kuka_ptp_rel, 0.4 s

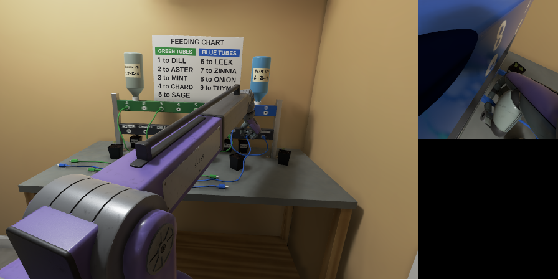R joints -3 98 295 -9 -73 75, 917 47 108, 17 46 -87, 47 -81 -34, 0, tips 17 37 104, 19 59 104, 7 32 71, -7 28 67, -17 29 62. Torso joints 570. Base. Camera -112 -224 402, 87 40 -28, 42 -91 3

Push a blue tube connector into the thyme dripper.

PTP_REL {A1 0.59, A2 0.22, A3 -6.2, A4 0.06, A5 -0.35, A6 -0.15}
SET_thumb({thumb_x -3.2, thumb_y -19.6, thumb_z 15.0})
SET_index({index_x -4.4, index_y 19.1, index_z 13.1})
SET_ring({ring_x 0.7, ring_y -0.2, ring_z 2.5})
SET_little({little_x -1.4, little_y -0.7, little_z -1.9})
SET_base({forward 0.5, left 0.3, turn_left 0.10})
